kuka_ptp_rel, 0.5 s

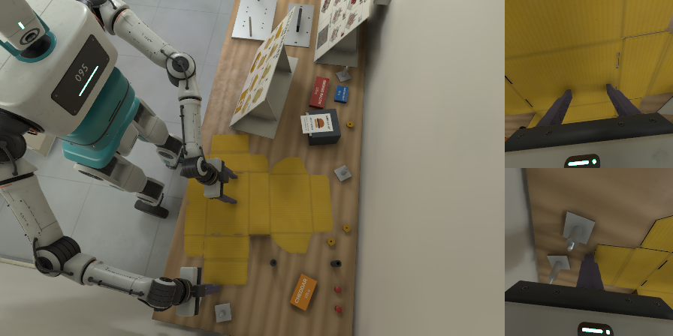R joints 40 45 -34 65 59 -67 -15, 603 -421 796, 37 10 -92, -30 95 -1, 0. L joints 72 -12 -99 52 57 -75 90, 547 -76 798, 34 11 -94, -31 95 0, 86. Torso joints 390. Base. Camera 738 -308 1815, -14 31 -94, 95 31 -4

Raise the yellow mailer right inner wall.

R: PTP_REL {A1 0.40, A2 0.95, A3 0.31, A4 2.45, A5 0.09, A6 -1.89, A7 1.48}
